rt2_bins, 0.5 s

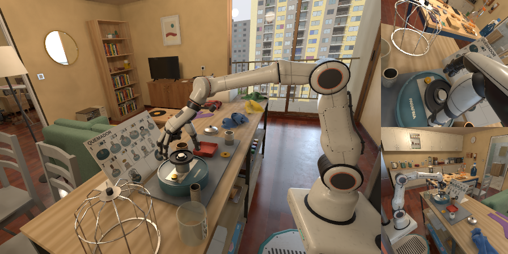R 659 -40 998, 0 -1 -100, 89 46 -1, 128, tips 21 -9 177, 34 141 178, 9 141 178, -14 57 94, -31 55 85. Camera 455 656 1426, 20 -89 -40, -98 -18 -8

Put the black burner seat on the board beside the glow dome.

0 134 117 128 128 128 128 15 128 128 128 128 128 128 128 128 128 128 128 128 128 128 128
